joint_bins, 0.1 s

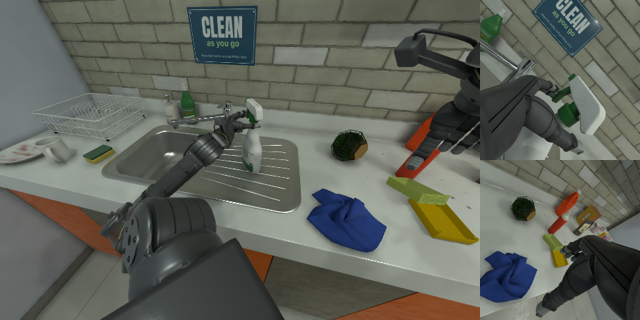R joints 141 4 -101 88 -76 81 -98, 448 91 310, 0 0 -100, 100 0 0, 81, tips 13 -10 103, 18 89 104, 3 90 105, -11 90 102, -24 88 86. L joints -36 38 56 143 16 -46 130, 392 484 216, 98 -17 1, -17 -98 -1, 81, tips 13 8 104, 21 -89 104, 5 -87 105, -8 -34 55, -18 -33 50. Torso joints 703. Camera 97 75 462, 40 65 -65, 85 -52 0

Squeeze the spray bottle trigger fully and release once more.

128 128 128 128 128 128 128 255 128 128 128 128 128 128 128 128 128 128 128 128 128 128 128 117 122 142 127 141 137 122 255 128 128 128 128 128 128 128 127 128 128 128 128 128 128 128 128
